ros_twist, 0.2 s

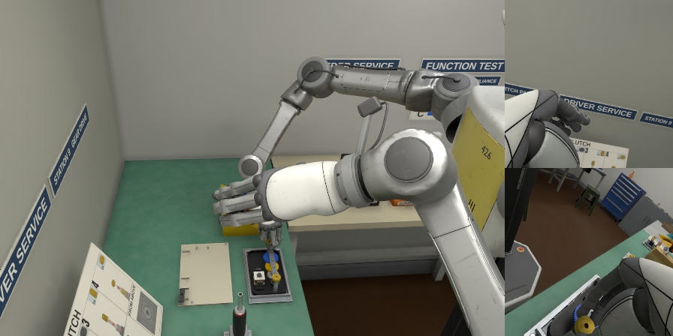R 535 -175 873, -2 2 -100, -43 90 3, 16, tips 16 35 134, 26 67 135, 7 67 135, -11 45 61. L 586 265 1394, 34 -66 -67, -90 -43 -3, 104, tips 9 10 133, 25 -112 135, 7 -113 135, -11 -113 131. Camera 600 762 1776, 0 -83 -56, -100 -2 4

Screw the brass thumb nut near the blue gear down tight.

right_twist: {linear: {x: -0.003, y: 0.003, z: 0.003}, angular: {x: 0.00, y: 0.01, z: -2.02}}
right_gripper: {position: 0.001}
right_thumb: {thumb_x: 0.000, thumb_y: 0.000, thumb_z: 0.000}
right_index: {index_x: 0.000, index_y: 0.000, index_z: 0.000}
right_middle: {middle_x: 0.000, middle_y: 0.000, middle_z: 0.000}
right_ring: {ring_x: 0.000, ring_y: 0.009, ring_z: -0.004}
left_twist: {linear: {x: 0.000, y: -0.001, z: 0.000}, angular: {x: 0.00, y: 0.00, z: 0.00}}
left_gripper: {position: 0.104}
left_thumb: {thumb_x: 0.000, thumb_y: 0.000, thumb_z: 0.000}
left_index: {index_x: 0.000, index_y: 0.000, index_z: 0.000}
left_middle: {middle_x: 0.000, middle_y: 0.000, middle_z: 0.000}
left_ring: {ring_x: 0.000, ring_y: 0.000, ring_z: 0.000}
